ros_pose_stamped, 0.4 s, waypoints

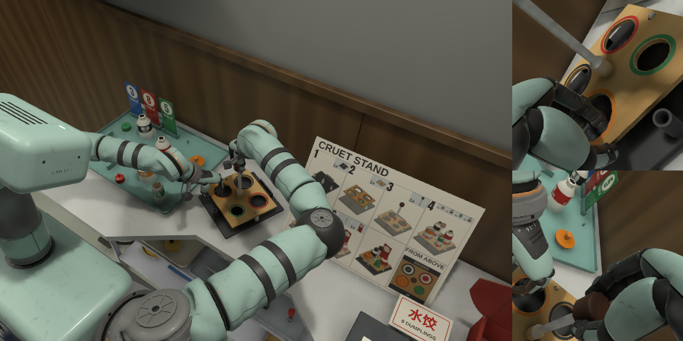R 555 -11 974, 0 -1 -100, 53 85 -1, 23, tips 13 22 104, 18 58 106, 3 58 105. L 513 56 844, 0 0 -100, -91 42 0, 9, tips 12 -28 104, 18 -49 105, 3 -50 105. Base. Camera -34 -464 1765, 56 38 -74, 56 -83 0
right_pose: {position: {x: 0.5551, y: -0.0109, z: 0.9742}, orientation: {x: 0.274, y: 0.962, z: -0.003, w: 0.001}}
right_gripper: {position: 0.0234}
right_thumb: {thumb_x: 0.0127, thumb_y: 0.0220, thumb_z: 0.1042}
right_index: {index_x: 0.0180, index_y: 0.0576, index_z: 0.1056}
right_middle: {middle_x: 0.0034, middle_y: 0.0585, middle_z: 0.1048}
left_pose: {position: {x: 0.5130, y: 0.0560, z: 0.8436}, orientation: {x: -0.538, y: 0.843, z: -0.001, w: 0.002}}
left_gripper: {position: 0.0087}
left_thumb: {thumb_x: 0.0121, thumb_y: -0.0283, thumb_z: 0.1038}
left_index: {index_x: 0.0181, index_y: -0.0492, index_z: 0.1050}
left_middle: {middle_x: 0.0030, middle_y: -0.0500, middle_z: 0.1048}
base: {forward: 0.0000, left: 0.0000, turn_left: 0.000}

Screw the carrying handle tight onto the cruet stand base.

right_pose: {position: {x: 0.5561, y: -0.0106, z: 0.9734}, orientation: {x: 0.635, y: 0.773, z: 0.000, w: 0.000}}
right_gripper: {position: 0.0082}
right_thumb: {thumb_x: 0.0137, thumb_y: 0.0320, thumb_z: 0.1022}
right_index: {index_x: 0.0170, index_y: 0.0478, index_z: 0.1027}
right_middle: {middle_x: 0.0035, middle_y: 0.0548, middle_z: 0.1040}
left_pose: {position: {x: 0.5130, y: 0.0559, z: 0.8436}, orientation: {x: -0.537, y: 0.843, z: 0.000, w: 0.002}}
left_gripper: {position: 0.0000}
left_thumb: {thumb_x: 0.0131, thumb_y: -0.0441, thumb_z: 0.0979}
left_index: {index_x: 0.0171, index_y: -0.0372, index_z: 0.1000}
left_middle: {middle_x: 0.0033, middle_y: -0.0452, middle_z: 0.1028}
base: {forward: 0.0000, left: -0.0002, turn_left: -0.001}
